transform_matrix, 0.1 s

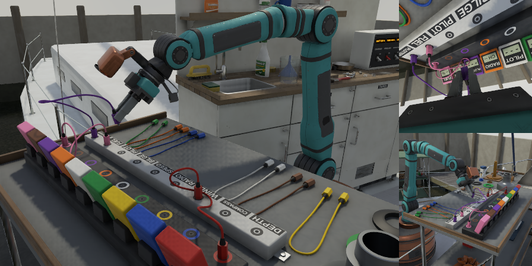R 747 -439 154, 58 -42 -70, 59 81 0, 14. Camera 1389 131 436, -83 -42 -37, -46 89 0
matrix: -0.563 0.588 0.580 0.747 0.412 0.809 -0.420 -0.439 -0.716 0.002 -0.698 0.154; gripper: 0.014

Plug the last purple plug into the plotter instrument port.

matrix: -0.500 0.581 0.643 0.796 0.362 0.814 -0.455 -0.471 -0.787 0.005 -0.617 0.120; gripper: 0.000
